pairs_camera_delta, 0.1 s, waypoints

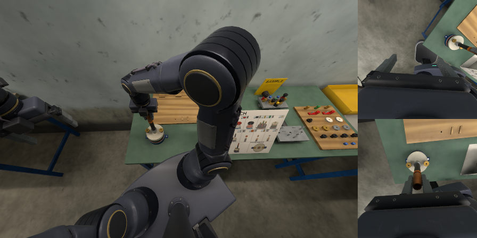R -150 -9 599, 0 52 86, 100 -3 2, 23. L -409 41 389, 0 52 86, 85 -45 27, 110. Base. Head -32 59. Camera 764, 0 -52 -86

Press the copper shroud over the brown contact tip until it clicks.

R: position x=+0 y=+5 z=+7 rotation rx=+0.3 ry=+0.4 rz=+0.3 grip=-9 | L: position x=+0 y=+0 z=+0 | base forward=+0 left=+0 turn_left=+0.1 | head pan=+0.7 tilt=-0.6
